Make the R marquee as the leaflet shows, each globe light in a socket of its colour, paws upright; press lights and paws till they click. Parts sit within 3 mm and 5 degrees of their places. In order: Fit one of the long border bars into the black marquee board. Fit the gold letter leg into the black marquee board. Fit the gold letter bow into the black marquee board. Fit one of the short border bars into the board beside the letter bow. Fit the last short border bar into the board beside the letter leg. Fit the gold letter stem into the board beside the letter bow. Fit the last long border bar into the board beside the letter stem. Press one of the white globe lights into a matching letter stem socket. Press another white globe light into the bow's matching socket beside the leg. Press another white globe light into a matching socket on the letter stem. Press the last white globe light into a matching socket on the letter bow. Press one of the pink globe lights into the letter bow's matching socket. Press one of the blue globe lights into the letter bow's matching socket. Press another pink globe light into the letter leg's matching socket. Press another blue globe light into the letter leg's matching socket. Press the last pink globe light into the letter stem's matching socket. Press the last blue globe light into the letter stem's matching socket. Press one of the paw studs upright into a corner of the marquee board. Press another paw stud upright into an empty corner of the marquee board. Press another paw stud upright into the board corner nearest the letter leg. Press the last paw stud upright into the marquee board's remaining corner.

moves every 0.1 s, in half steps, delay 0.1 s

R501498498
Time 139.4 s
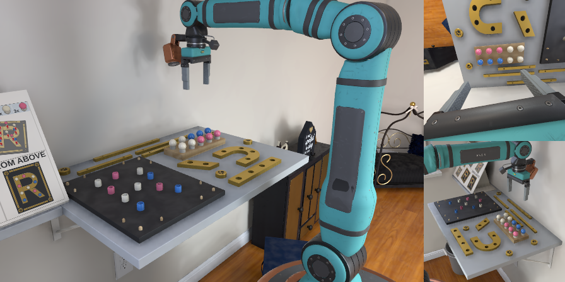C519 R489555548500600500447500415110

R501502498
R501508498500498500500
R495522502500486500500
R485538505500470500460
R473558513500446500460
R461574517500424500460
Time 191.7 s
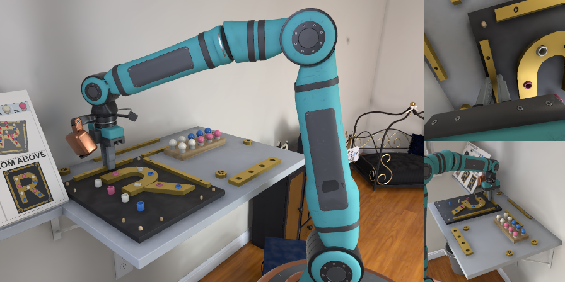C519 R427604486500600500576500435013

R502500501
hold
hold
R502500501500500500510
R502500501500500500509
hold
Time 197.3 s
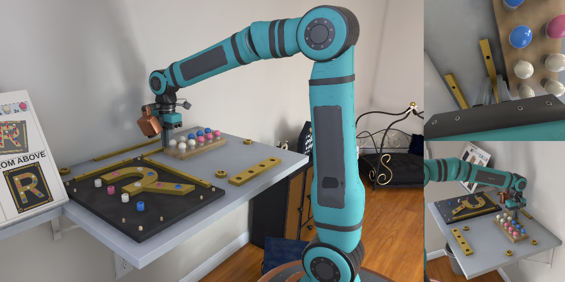C519 R463607539500600500575500434013

R504412484
R511416457
R520434424
R529460385
R534478356
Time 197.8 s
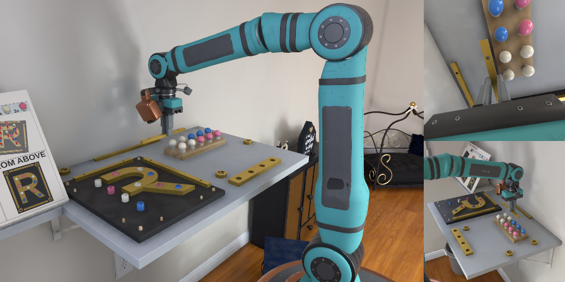C519 R465593531500600500575500434013

R539492339
R541496333
R542498331
R542498331
R540498331
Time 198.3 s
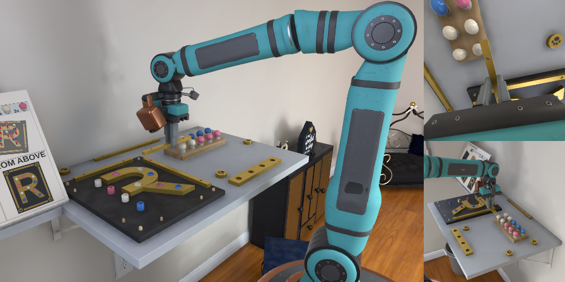C519 R472591500500600501575501434013

R540498331
R540500331
R542500331
R542498331
R542500331498498499500
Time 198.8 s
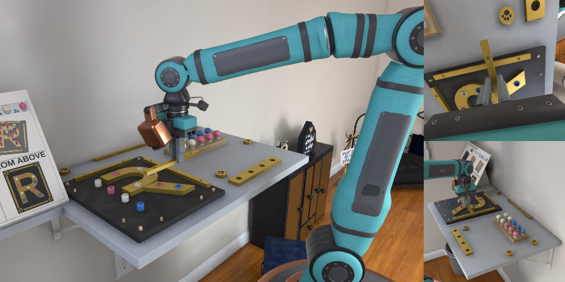C519 R480592466500600501575501434013

R540500335
R538508347
R530520376
R522536412
R514542450
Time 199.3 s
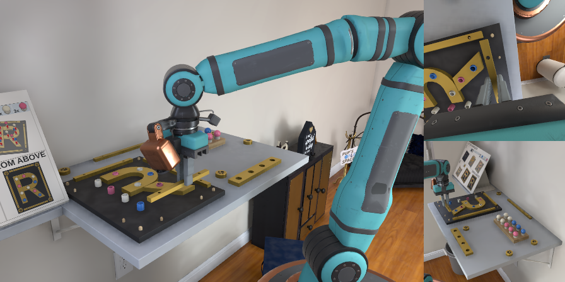C519 R487593437500600501576501435013

R507538477
R503524493
hold
R501504498
hold
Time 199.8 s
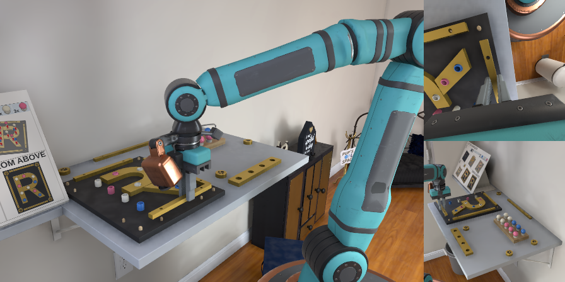C519 R488599432500600500576500435013

hold
hold
R502506501
R502514501
R502516501
R503514499
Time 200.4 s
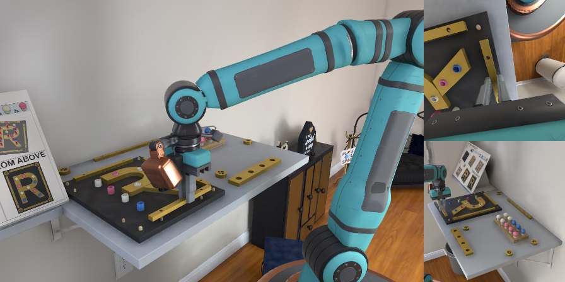C519 R488601432500600500576500435013

R503512499
R503512499
R502512501
R502510501500500500500
hold
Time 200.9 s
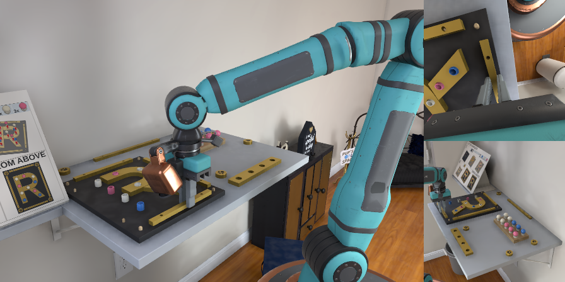C519 R488604432500600500576500435013

hold
R503500499
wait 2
R501500498500500500510
R500500500500500500509
hold
